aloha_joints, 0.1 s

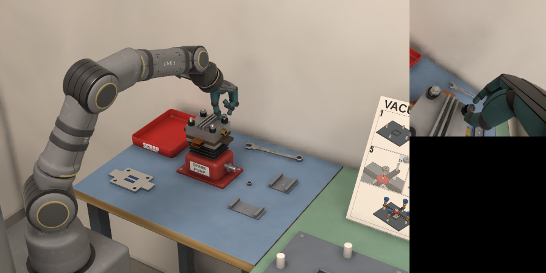R joints 37 21 33 90 -25 37 22, 576 -93 995, 0 0 -100, 96 -28 0, 10, tips 12 23 104, 13 55 105, 6 37 62. Torso joints 489. Camera -676 -940 1847, 69 50 -52, 57 -82 -4
[0.654, 0.359, 0.580, 1.579, -0.442, 0.648, 0.392, 0.13, 0.012, 0.023, 0.104, 0.013, 0.055, 0.105, 0.006, 0.037, 0.062, 0.489]

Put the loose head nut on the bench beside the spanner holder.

[0.652, 0.359, 0.579, 1.580, -0.445, 0.648, 0.395, 0.09, 0.013, 0.027, 0.104, 0.013, 0.053, 0.105, 0.006, 0.037, 0.062, 0.489]
